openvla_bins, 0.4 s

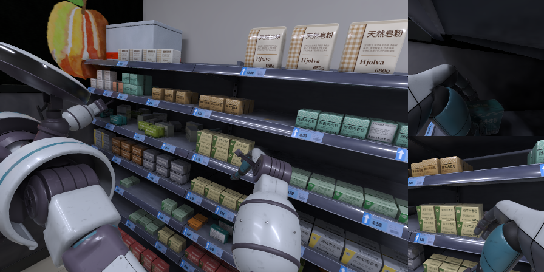R 144 128 813, -41 47 78, 57 -54 63, 74, tips 22 11 153, 30 105 155, 6 106 154. L -804 -200 1688, 1 42 91, 75 59 -28, 35, tips 21 -28 153, 30 -85 154, 6 -81 154. Base. Camera 1501, 10 -96 -26

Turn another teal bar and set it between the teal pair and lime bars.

128 128 128 128 128 128 160 128 128 128 128 128 128 128 128 128 128 127 128 129 128 128 41 129 122 126 128 133 127 128 130 127 128 128 128
